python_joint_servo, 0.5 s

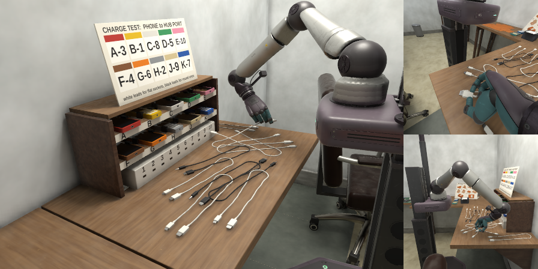R joints 54 70 33 76 149 -92 58, 354 -260 50, -43 -25 -87, -50 87 0, 4, tips 18 33 106, 18 60 108, 7 45 63, -10 41 56, -22 41 51. Torso joints 745. Base. Camera 111 922 479, 40 -84 -37, -91 -41 -5
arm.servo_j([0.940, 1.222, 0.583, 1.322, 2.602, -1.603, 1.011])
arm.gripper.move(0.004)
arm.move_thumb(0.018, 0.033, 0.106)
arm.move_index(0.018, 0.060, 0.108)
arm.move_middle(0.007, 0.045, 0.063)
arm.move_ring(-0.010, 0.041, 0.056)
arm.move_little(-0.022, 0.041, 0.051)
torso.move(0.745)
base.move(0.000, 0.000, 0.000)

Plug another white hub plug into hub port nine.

arm.servo_j([0.859, 0.961, 0.700, 1.804, 2.556, -1.494, 1.068])
arm.gripper.move(0.000)
arm.move_thumb(0.019, 0.042, 0.102)
arm.move_index(0.020, 0.050, 0.103)
arm.move_middle(0.007, 0.044, 0.063)
arm.move_ring(-0.010, 0.042, 0.056)
arm.move_little(-0.021, 0.041, 0.051)
